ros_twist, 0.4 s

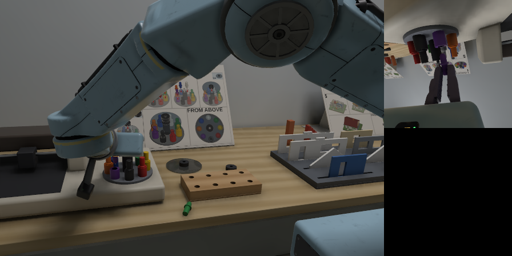R 410 524 119, 84 -23 -50, 26 97 -1, 10. Camera -221 527 358, 92 -27 -29, -27 -96 4

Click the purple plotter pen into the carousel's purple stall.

twist: {linear: {x: -0.007, y: 0.002, z: -0.051}, angular: {x: 0.04, y: -0.02, z: 0.00}}
gripper: {position: 0.000}
